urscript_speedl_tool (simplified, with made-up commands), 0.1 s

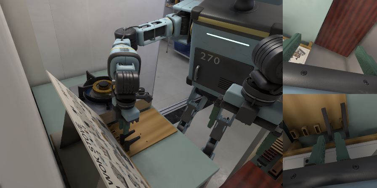R -28 510 466, -3 100 -2, 57 0 -82, 20. L 258 327 296, 0 100 0, 75 0 -66, 110. Base. Camera 1426, 4 59 81, 100 -8 0

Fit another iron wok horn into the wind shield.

right: speedl(in_tool([0.005, -0.006, 0.039, 0.00, 0.00, 0.00]), a=5)
right: rq_move(209)
left: speedl(in_tool([0.000, 0.000, 0.000, 0.00, 0.00, 0.00]), a=5)
left: rq_move(0)
set_base([0.000, 0.000, 0.00])
